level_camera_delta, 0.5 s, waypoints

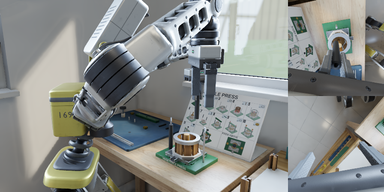R 139 131 568, 0 100 0, -3 0 100, 110. L 224 232 986, 0 100 0, -94 0 -33, 19. Base. Camera 535, 0 22 98, 100 2 0

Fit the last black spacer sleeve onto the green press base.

R500500500 L522503463499500500481 B500500500
